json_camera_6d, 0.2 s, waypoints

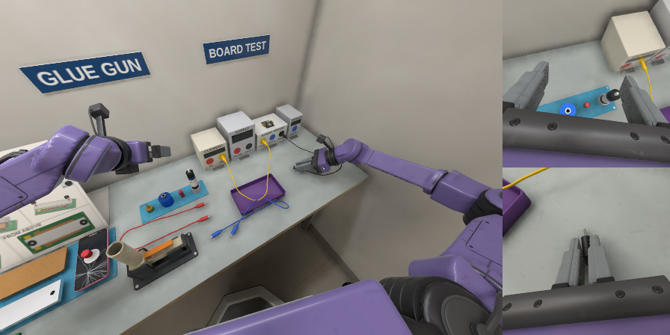R 206 -4 720, -72 25 64, 33 -70 63, 12. L -292 -42 476, -6 -11 99, 100 -7 6, 94. Base. Head -13 48. Camera 1332, 0 -67 -74
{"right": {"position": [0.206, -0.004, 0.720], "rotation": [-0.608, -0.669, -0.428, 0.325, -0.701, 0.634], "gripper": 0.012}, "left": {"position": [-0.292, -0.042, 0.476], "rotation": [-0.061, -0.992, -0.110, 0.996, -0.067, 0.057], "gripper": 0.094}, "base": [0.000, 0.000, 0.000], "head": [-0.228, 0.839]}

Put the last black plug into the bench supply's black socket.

{"right": {"position": [0.206, -0.004, 0.720], "rotation": [-0.608, -0.668, -0.428, 0.325, -0.702, 0.634], "gripper": 0.000}, "left": {"position": [-0.292, -0.042, 0.476], "rotation": [-0.061, -0.992, -0.110, 0.996, -0.067, 0.057], "gripper": 0.094}, "base": [0.000, 0.000, 0.000], "head": [-0.227, 0.839]}
